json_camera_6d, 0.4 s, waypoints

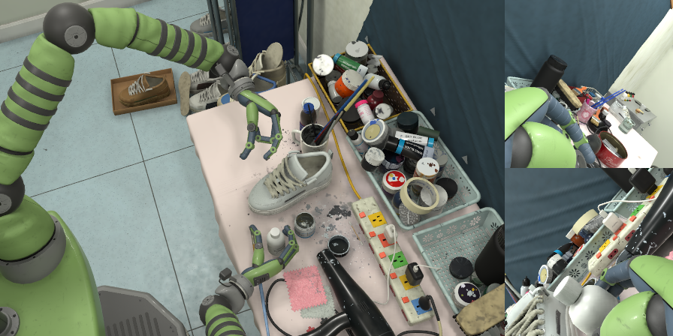R 42 160 1452, 9 -75 65, 100 4 -9, 70, tips 15 -1 145, 23 87 144, 6 82 144. L 7 -34 1305, -11 98 -16, -97 -7 24, 21, tips 16 -15 147, 15 -67 144, 6 -34 78. Camera 2106, -7 -53 -85
{"right": {"position": [0.042, 0.160, 1.452], "rotation": [-0.036, -0.655, -0.754, 0.995, 0.044, -0.086], "gripper": 0.070, "thumb": [0.015, -0.001, 0.145], "index": [0.023, 0.087, 0.144], "middle": [0.006, 0.082, 0.144]}, "left": {"position": [0.007, -0.034, 1.305], "rotation": [-0.222, -0.181, -0.958, -0.968, -0.073, 0.239], "gripper": 0.021, "thumb": [0.016, -0.015, 0.147], "index": [0.015, -0.067, 0.144], "middle": [0.006, -0.034, 0.078]}}

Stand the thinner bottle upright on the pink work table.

{"right": {"position": [0.040, 0.150, 1.433], "rotation": [-0.036, -0.655, -0.755, 0.995, 0.044, -0.086], "gripper": 0.066, "thumb": [0.015, -0.001, 0.145], "index": [0.023, 0.082, 0.144], "middle": [0.006, 0.082, 0.144]}, "left": {"position": [0.007, -0.034, 1.305], "rotation": [-0.222, -0.181, -0.958, -0.968, -0.073, 0.239], "gripper": 0.019, "thumb": [0.015, -0.015, 0.146], "index": [0.015, -0.067, 0.144], "middle": [0.006, -0.033, 0.080]}}
